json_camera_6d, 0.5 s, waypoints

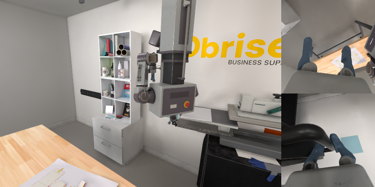R 406 353 1692, 27 71 66, -87 -11 47, 9. L 111 -126 1261, 3 97 24, 9 24 -97, 72. Base. Camera 1671, 1 -97 -22
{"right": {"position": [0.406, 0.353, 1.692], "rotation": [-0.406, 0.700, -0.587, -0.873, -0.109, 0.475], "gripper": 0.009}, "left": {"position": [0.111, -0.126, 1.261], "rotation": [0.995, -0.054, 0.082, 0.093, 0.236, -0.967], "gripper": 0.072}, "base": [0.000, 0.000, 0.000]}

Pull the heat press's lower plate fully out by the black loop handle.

{"right": {"position": [0.401, 0.352, 1.693], "rotation": [-0.405, 0.701, -0.587, -0.878, -0.119, 0.464], "gripper": 0.026}, "left": {"position": [0.110, -0.127, 1.261], "rotation": [0.995, -0.054, 0.082, 0.092, 0.237, -0.967], "gripper": 0.072}, "base": [0.000, 0.000, 0.000]}
